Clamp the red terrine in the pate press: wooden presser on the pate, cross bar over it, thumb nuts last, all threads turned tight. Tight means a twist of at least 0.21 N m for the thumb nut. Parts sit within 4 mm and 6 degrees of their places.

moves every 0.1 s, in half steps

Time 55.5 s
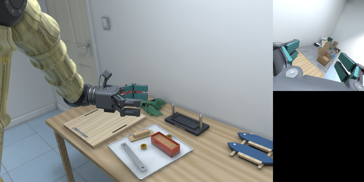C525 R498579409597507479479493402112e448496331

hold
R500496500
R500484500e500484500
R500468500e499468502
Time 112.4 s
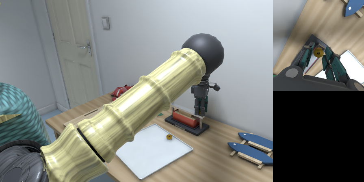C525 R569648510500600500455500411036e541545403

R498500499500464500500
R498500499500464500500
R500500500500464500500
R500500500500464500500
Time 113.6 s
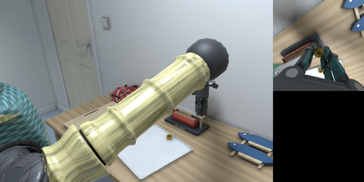C525 R569648510499600500483500402025e543549401

R500500500501594498500e483478514
R500500500500566500500
R500500500500544500500
R500500500498536499500
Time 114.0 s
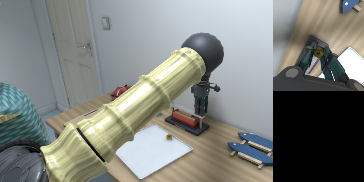C525 R569648510499600500440500420025e540545403

R500500500498536499500
R500500500501536498500
R500500500501534498500
R500500500500534500500
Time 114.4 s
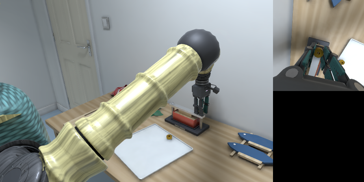C525 R569648510500600500421500438025e538543405

R500500500500536500500e494494505
R500498500498536499500
R500498500498534499500
R498498499501534498500
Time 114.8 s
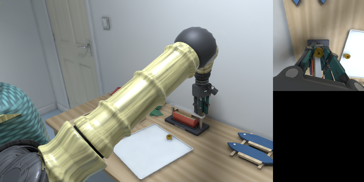C525 R569648510500600500408500461025e536541406

R498498499501550498500
R500498500500578500500e479484515
R500498500498598499500
R498498499499604498500
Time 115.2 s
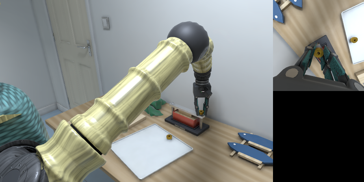C525 R569649510500600500402500520025e532538409

R498498499501606498500e468478526
R498498499501608498500
R500498500498608499500
R500498500498606499500
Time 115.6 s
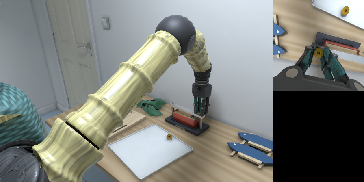C525 R569649510500600500446500584025e524533415

R498498499499606498500e461486528
R498498499499606498500
R498498499501608498500
R498498499501608498500
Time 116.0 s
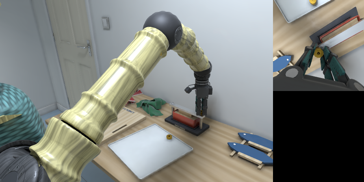C525 R569649510500600500522499598025e516531421

R498498499498606499500
R500498500498606499500
R498498499499608498500e458498532
R498498499499608498500
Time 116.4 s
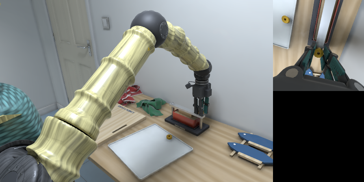C525 R569649510500600500585500552025e507530428

R498498499500606500500
R498498499501606498500
R498498499499606498500
R498496499498606499500
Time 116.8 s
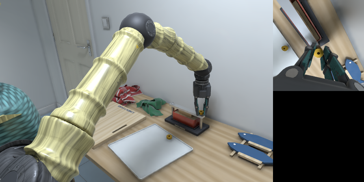C525 R569649510500600500597500476025e497531435

R498496499499588498500
R498496499499546498500
hold
R500496500500500500500
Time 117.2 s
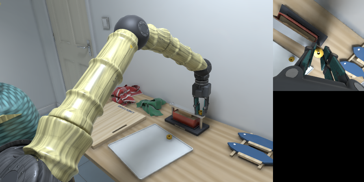C525 R569649510500600500585500448025e492533438

hold
R498496499500480500510
R498496499500438500500
R500498500499404502500e540488470
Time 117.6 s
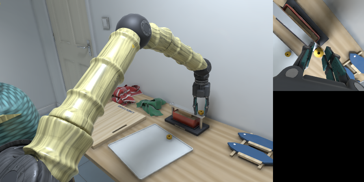C525 R568648510500600499597499475035e494532437

R500500500499394502500
R502500501499394502500
R500500500500392500500
R498498499502392501500e548492464
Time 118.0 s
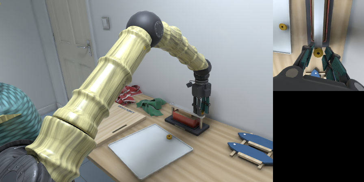C525 R569649510501600500585499553035e503530431

R498500499501394502500
R501500498499394502500
R500500500499394502500
R499498502499394502500
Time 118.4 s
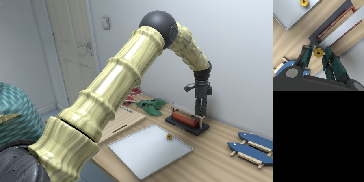C525 R569649510500600500532500595035e513530423

R500500500500394500500e545510465
R501502498500392500500
R500500500499392502500
R498498501499394502500
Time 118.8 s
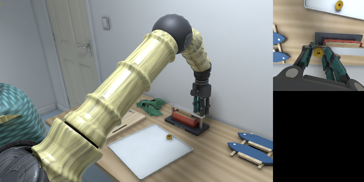C525 R569648510500600500445500584035e522533416

R498500499499394502500
R498500499500394500500e540518468
R500500500502394501500
R500500500499394502500
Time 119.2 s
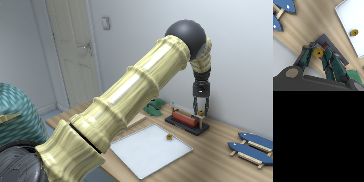C525 R569648510500600500405500530035e530537410

R500500500499394502500
R499500502500392500500
R499500498500392500500
R498500499499406502500e527524479
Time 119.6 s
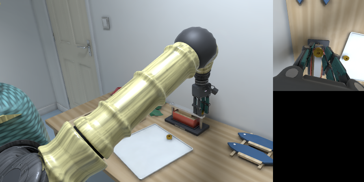C525 R569648510500600500417500445035e536541406

R500500500499436502500
R500500500500456500500
R500498500500464500500
R498498499500466500500
